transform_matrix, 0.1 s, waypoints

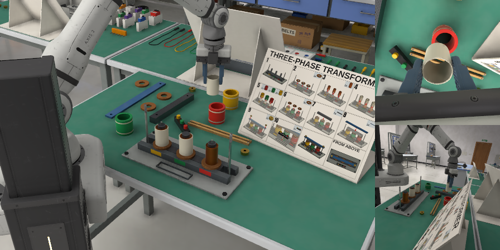R 349 -512 961, 0 0 -100, -31 -95 0, 41. Base. Camera -971 -178 1620, 84 -16 -52, -18 -98 0
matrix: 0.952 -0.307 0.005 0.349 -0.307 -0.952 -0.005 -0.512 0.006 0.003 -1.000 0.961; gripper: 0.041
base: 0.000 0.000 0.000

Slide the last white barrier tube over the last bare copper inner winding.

matrix: 0.948 -0.317 -0.001 0.253 -0.317 -0.948 -0.003 -0.490 0.000 0.003 -1.000 0.976; gripper: 0.031
